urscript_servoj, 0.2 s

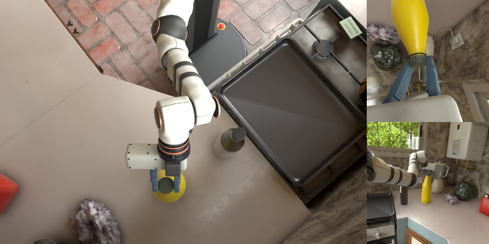R joints 43 51 71 26 -82 20, 503 -593 293, 50 -41 -76, 64 77 1, 39. Torso joints 930. Camera 510 -570 1030, -15 12 -98, 62 78 0
servoj([0.7528, 0.8934, 1.2474, 0.4601, -1.4332, 0.3534])
rq_move(152)
set_torso([0.930])

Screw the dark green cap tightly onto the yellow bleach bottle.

servoj([0.8504, 0.7867, 1.1201, 0.2666, -1.4432, 0.4343])
rq_move(254)
